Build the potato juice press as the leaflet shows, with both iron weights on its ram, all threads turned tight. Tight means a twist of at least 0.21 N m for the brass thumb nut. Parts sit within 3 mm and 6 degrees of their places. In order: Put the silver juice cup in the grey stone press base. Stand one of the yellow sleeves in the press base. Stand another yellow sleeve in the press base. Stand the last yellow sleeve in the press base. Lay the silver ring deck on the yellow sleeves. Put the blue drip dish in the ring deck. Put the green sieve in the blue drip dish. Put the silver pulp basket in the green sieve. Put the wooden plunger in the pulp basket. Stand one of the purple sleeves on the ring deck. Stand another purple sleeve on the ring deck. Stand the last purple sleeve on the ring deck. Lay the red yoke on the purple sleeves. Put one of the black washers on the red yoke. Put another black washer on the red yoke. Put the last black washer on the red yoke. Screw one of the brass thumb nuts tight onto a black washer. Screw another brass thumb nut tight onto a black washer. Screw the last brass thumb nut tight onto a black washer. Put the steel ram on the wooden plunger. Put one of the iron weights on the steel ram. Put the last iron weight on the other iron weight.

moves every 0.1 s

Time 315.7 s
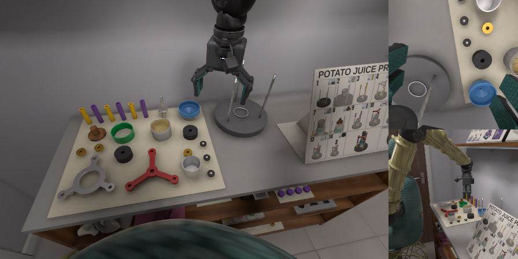C547 R518573346500600501404500528112e598466271 E517547

hold
E492490
E475466
E453437
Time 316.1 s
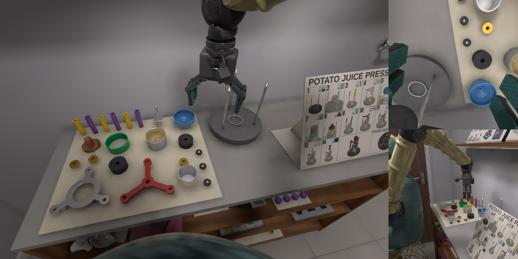C543 R512575346500600501403500523112e595467276 E514543

E440418
E442421
E459445
hold
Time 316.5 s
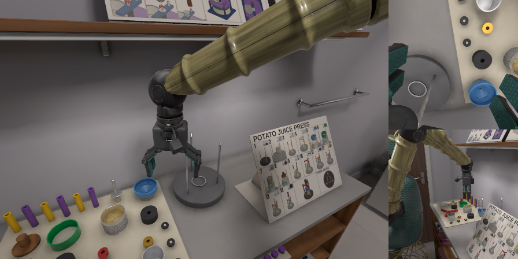C526 R484583344500600501400500501112e582476293 E501525

hold
hold
hold
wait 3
B495500508
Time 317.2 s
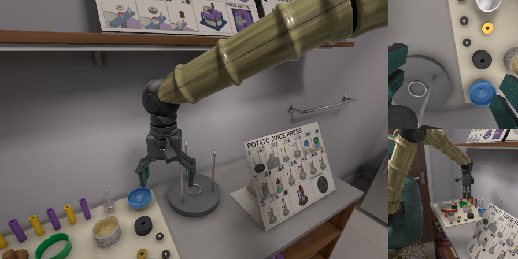C524 R482584343500600501400500499112e580476295 E500524

B487500522
R498499498 B478499539
B469499553
R498500499 B463498562
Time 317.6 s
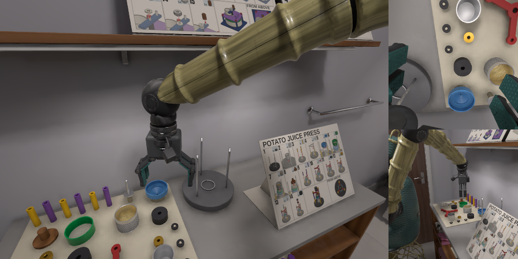C524 R482584343500600501400500499112e580476294 E500524

B461498568
B461498566
B463498562
B468498553
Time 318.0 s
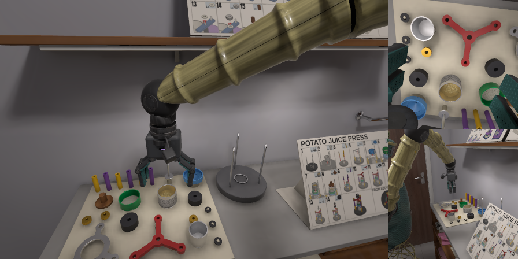C524 R482584343500600501400500499112e580476295 E500524

B476499538
B486499521
R502500501
R502500502
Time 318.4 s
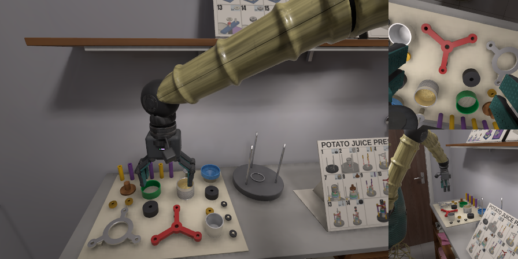C524 R482584343500600501400500499112e580476295 E500524

R501500501
hold
hold
hold
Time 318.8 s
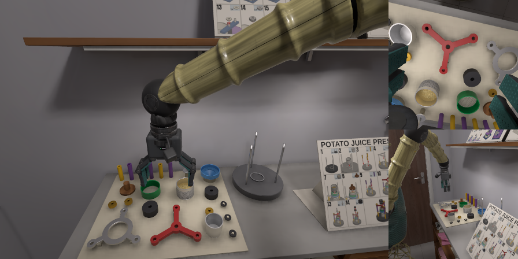C524 R482584343500600501400500499112e580476295 E500524

B500500500 E500501
E498515
E494540
E490562
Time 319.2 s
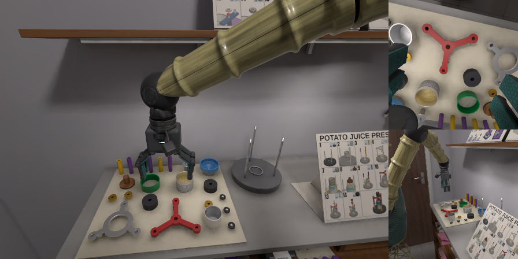C528 R481582343500600501400500498112e580475295 E499527

E489566
E492548
hold
hold
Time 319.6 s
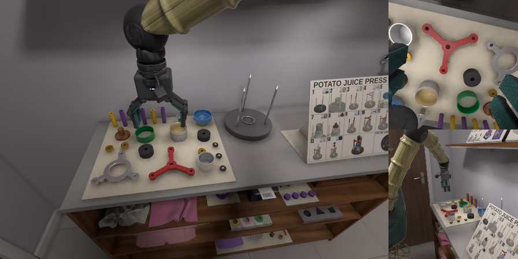C541 R476576344500600501400500494112e577469300 E497541

hold
hold
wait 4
R500501499e502503504
R500503497499499500500e505506508
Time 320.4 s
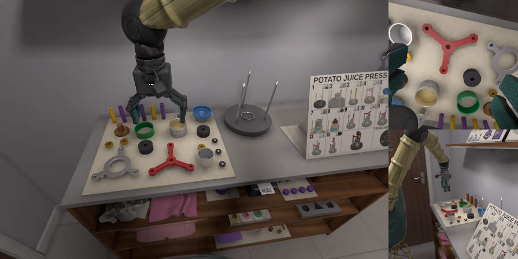C541 R476576344500600501400500494112e577469301 E497541

R501504496498498499500e508510513
R502505496498497499500e510514516
R502506496498497499500e513517519
R503507495498497499500e515521523
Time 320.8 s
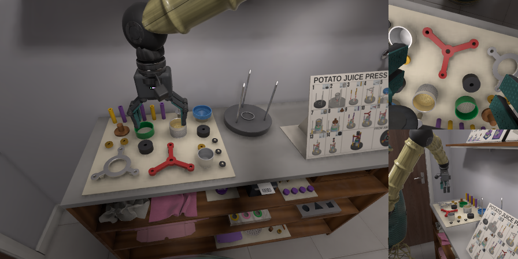C541 R477578342501600498400501490112e581474307 E497541

R504507495498497499500e517524525
R505507496498496500500e519527525
R506506498499496500500e520529526
R507506499499497500500e521532526
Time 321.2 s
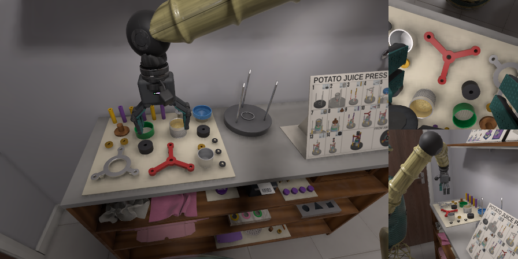C541 R479581340502600496401501485112e589485318 E497541

R508506500e521534524
R509506502500499500500e521535522
R510504504501499500500e521535521
R510504505501499500500e520534519
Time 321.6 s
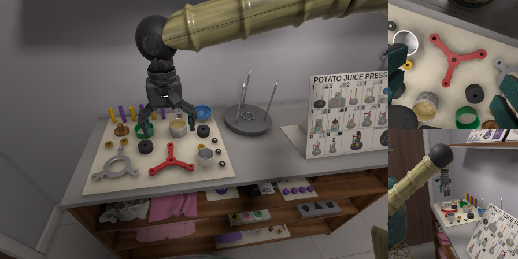C541 R483583341502600496401501483112e598500328 E497541

R510504505501500501500e519532515
R510504505501501501500e518530512
R510503505502501500500e515528511
R509503506502501500500e513524509
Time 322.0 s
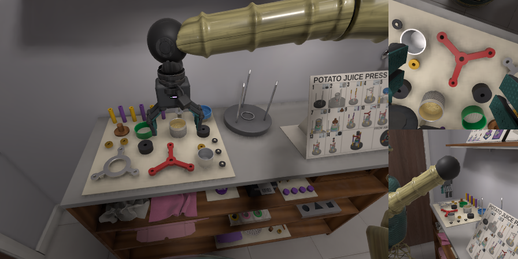C541 R487584343501600498401500483112e606513334 E497541

R508503506e511519506
R506502504501501500500e509514504
R504501502501501500500e505510503
R501500501e503506502
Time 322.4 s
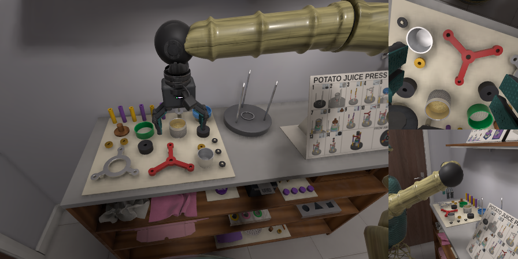C541 R490586346500600500401500485112e610520336 E497541

hold
R500500500
hold
hold
R509506501500504500491
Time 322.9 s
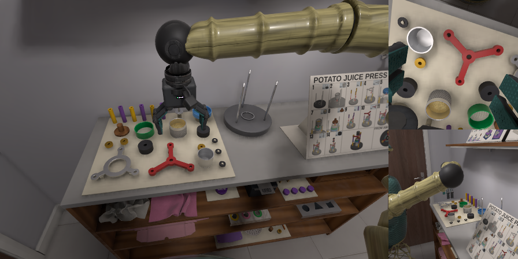C541 R490586346500600500401500485112e610521336 E497541

R519512502500509500475
R528518502500512500500e526509490
R532522503500514500474e530514489
R531527503500514500500e530515489
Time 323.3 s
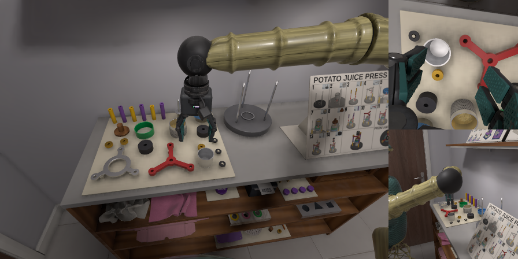C541 R503594347500600500400500505075e620524332 E497541

R528530503501513500495e525516491
R519527501500509500500e516514495
R510522501500505500500e508511499
R503512501
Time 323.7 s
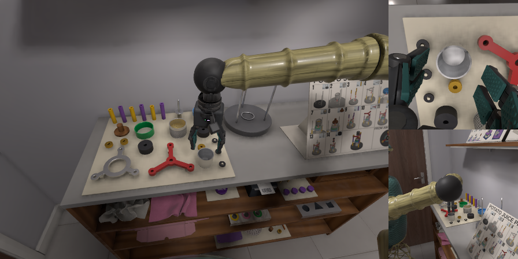C541 R510606348499600500401499516072e628531330 E497541

hold
hold
hold
R499509499
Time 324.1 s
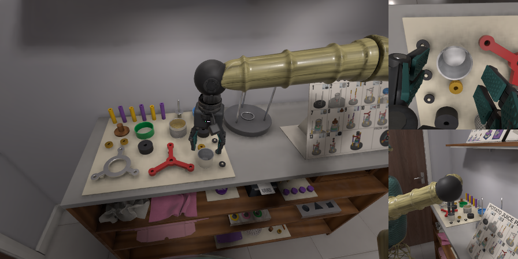C541 R510606348499600500401499516072e628531330 E497541

R498519498
R498523498e497509506
R499522499e498511506
R500520499e498510505
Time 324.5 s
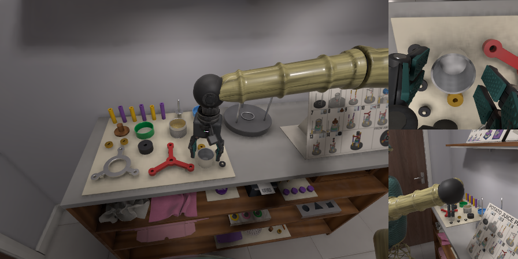C541 R510616347500600500401500516072e627534332 E497541

R500516500e498508504
R499509500e498506503
hold
hold
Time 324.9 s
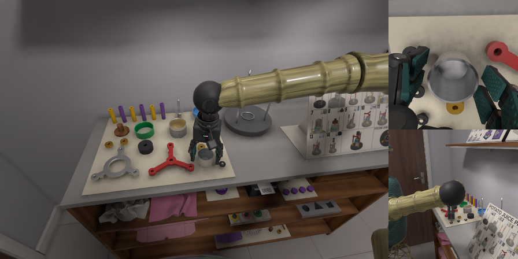C541 R510619347500600500401500516072e627537333 E497541

R500500500500500500473
R500500500
hold
hold
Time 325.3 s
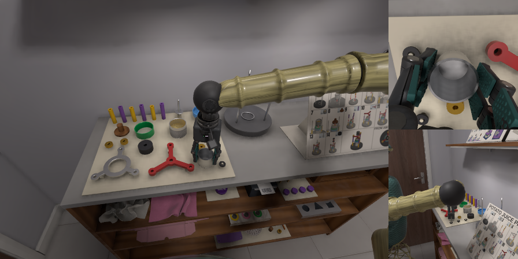C541 R510619347500600500401500516054e627537333 E497541

hold
hold
R500486500
R502472501
R508463504500499500500e509487487
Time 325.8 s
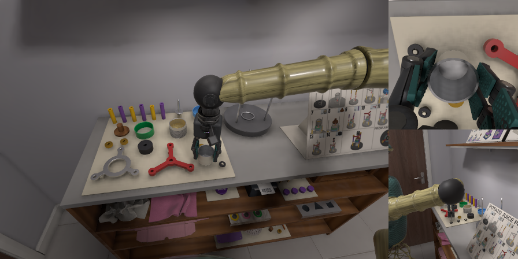C541 R510613347499600500401499516054e627533331 E497541

R516463509500497500500e515492484
R524466515500496500500e520496482
R530469518500496499500e523498480
R534471519500495499500e523501479
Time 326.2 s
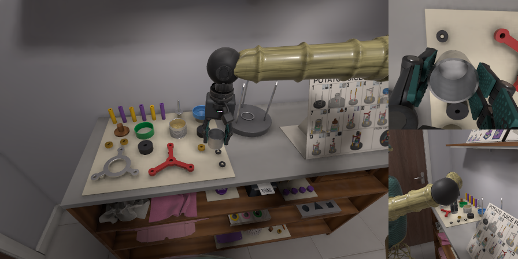C541 R520599353499600500401499511054e636531323 E497541

R536472521500494499500e523502479
R538473523500494500500e522503479
R538474523500494500500e520503480
R539474523500494499500e518504482
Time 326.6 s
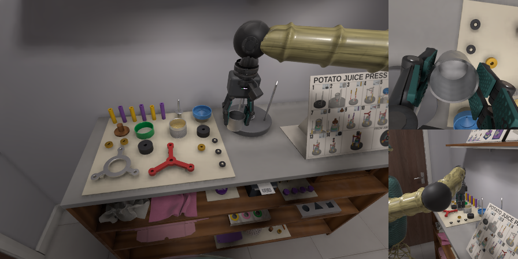C541 R536587363499600500400499502054e647533314 E497541

R539475524500494499500e515503484
R538475525500494499500e513503486
R536475527500494499500e509502490
R533476532501494499500e504500495
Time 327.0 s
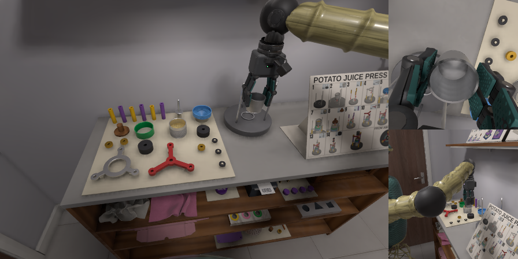C541 R553576374499600500400499493054e652534308 E497541

R529479537501495499500e499498501
R520484543500496499500e491497510
R511490548500497499500e483496518
R501496551e477495524
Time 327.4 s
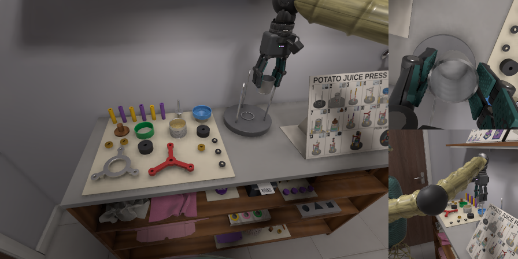C541 R562568392499600499401499486054e649533312 E497541

R494501549e475496525
R493508538e480500521
R495516526
R497527513
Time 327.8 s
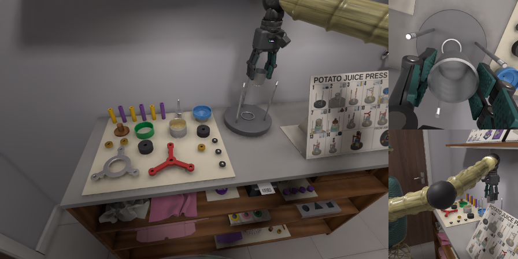C541 R561571408500600499401500486054e640533320 E497541

R498537504
R499542501e507518501
R499543500e507520502
R499544500e506519502
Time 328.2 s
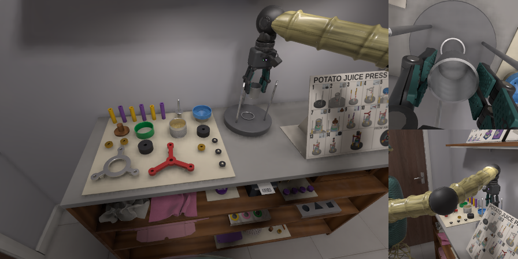C541 R561589410500600500401500486054e642540322 E497541

R499542500e505517502
R499536499
R499528499
R499515499
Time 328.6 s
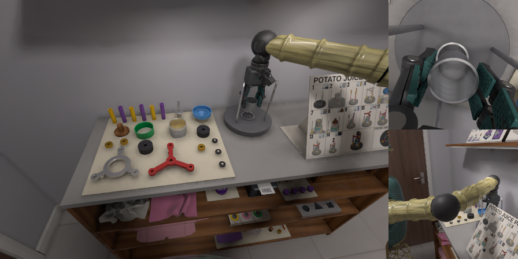C541 R560605410500600500401500486054e643546323 E497541

hold
R500499500
hold
R500500500
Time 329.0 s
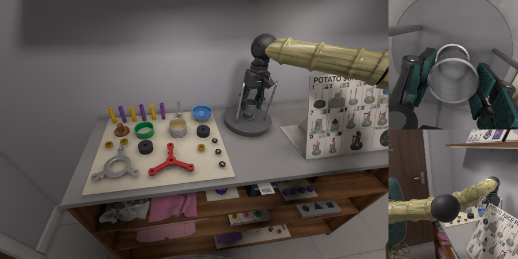C541 R561606410500600500401500486054e644546323 E497541

R500504500
R500508500
R500510500
R501509499
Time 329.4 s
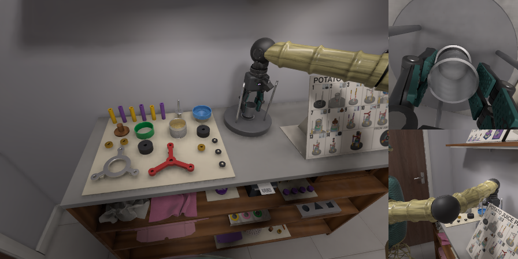C541 R561610410500600500401500486054e644547323 E497541

R500510499e503509500
R500510500e502507500
R499507500e501503500
hold
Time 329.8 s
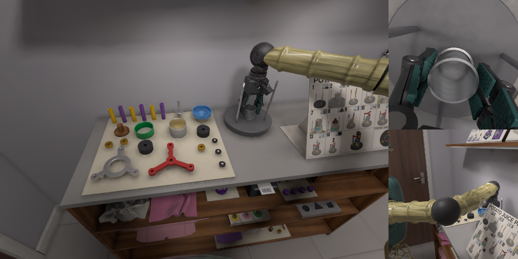C541 R561613410500600500401500486054e644549323 E497541

hold
hold
R500500500500500500518
hold
hold
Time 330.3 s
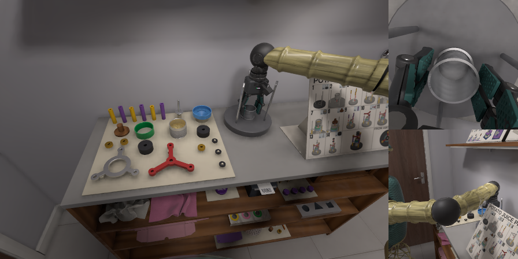C541 R561613410500600500401500486070e644550323 E497541

hold
hold
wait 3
R498499499
hold
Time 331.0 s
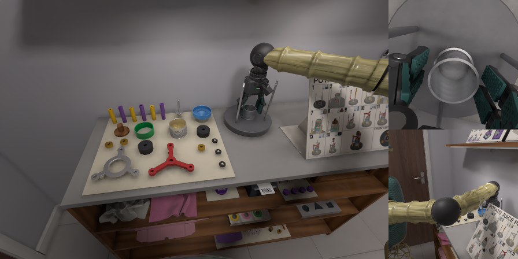C541 R561613409500600500401500486072e644549323 E497541

hold
hold
R500485500
R500470500
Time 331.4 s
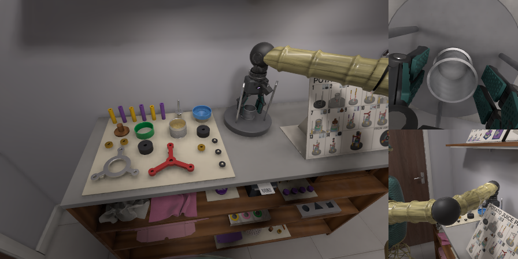C541 R561611409500600500401500486072e644548323 E497541

R499458499e498486497
R499454499e497486498
R500453500e495482498
R500451501e494481498
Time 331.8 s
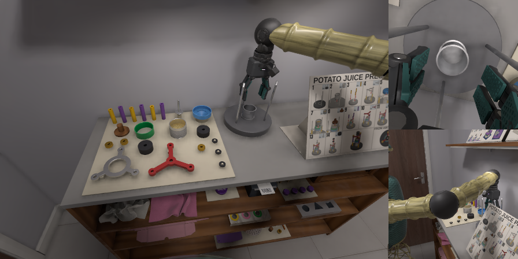C541 R561592409500600500401500486072e643541321 E497541

R499452500e494482498
R498455500500500500500e493483499
R495463499e493485500
R491473499501500500496e493488501
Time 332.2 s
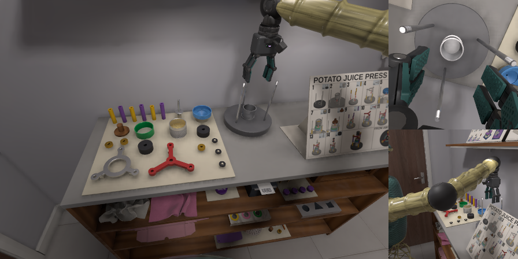C541 R560573409499600501401500486072e640534321 E497541

R481483498503500500500e492491503
R472492497504500500500
R470497497505500500500
R471500497505500501494
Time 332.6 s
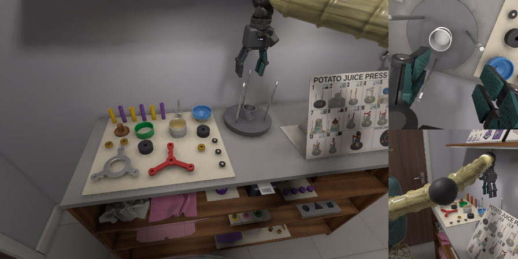C541 R550568408499600506401500486068e636530323 E497541

R465503496506500501500e490498508
R457506495507500501495e486498511
R450509495508500501500e483496512
R448511494508499501496e480495513
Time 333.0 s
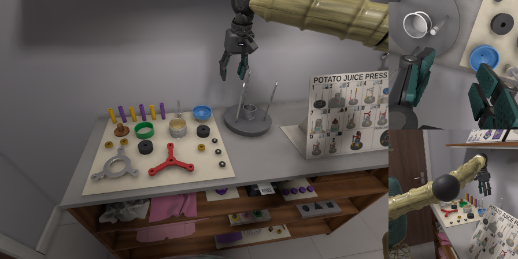C541 R533571406498599516401500486058e630528327 E497541

R449512494508499502500e479495513
R450513495508500502496e477496514
R449513495508500502500e475496515
R449513494509500502495e473496515
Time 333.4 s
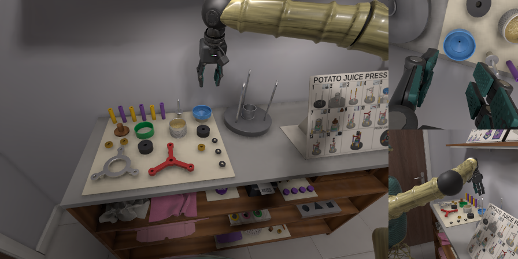C541 R511576404496596527401500486050e619526333 E497541

R449513494509500501500e471496515
R449513495508500501495e468496516
R449513495508500502500e466495515
R449513495509499502496e465496514
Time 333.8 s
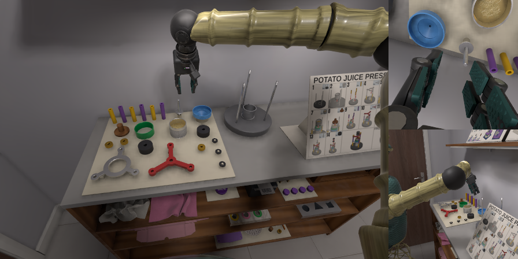C541 R489582402495592539401500486040e605524340 E497541

R449513494509499502500e462497514
R450513495508500501496e460498514
R450514495508500501500e459498513
R452516495508500502497e459500512
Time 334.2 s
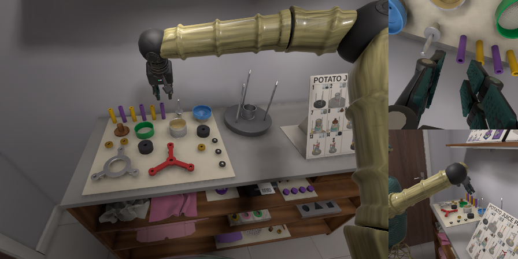C541 R467587399493586550401500485033e588522346 E497541

R459517495507500502500e464503510
R469518497506500501500e471506509
R483521501
R493524504
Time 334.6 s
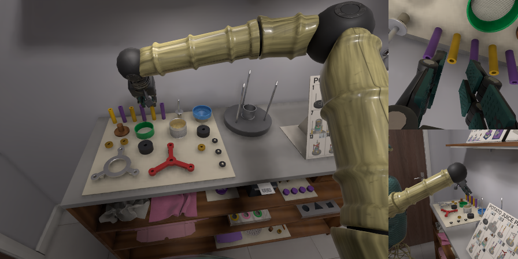C541 R453596398492582557401500485030e575525350 E497541

R499525509
R499522511e498514506
R499514507e500512505
hold
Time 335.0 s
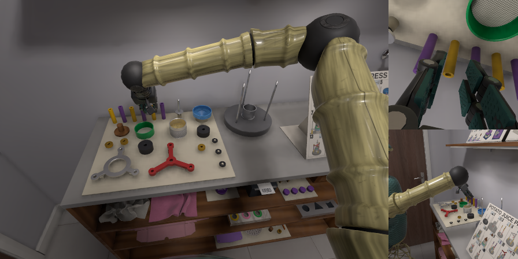C541 R453605402492582556401500485030e573530352 E497541

hold
hold
R500507504
R501514508
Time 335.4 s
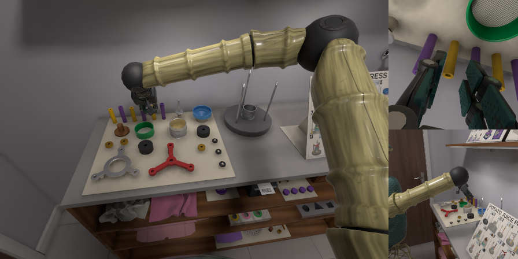C541 R453606402492582557401500485030e573530352 E497541

R500517510
R499516510
R499515509e499511504
R499512507e499511504
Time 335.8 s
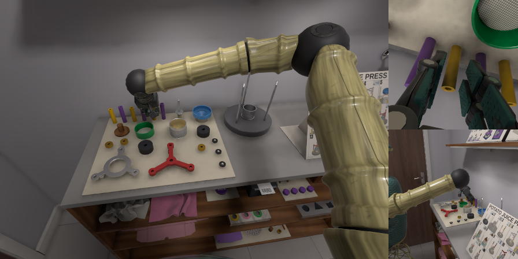C541 R453613407492582556401500485030e572534354 E497541

R499507504
hold
hold
R500499500501500500478
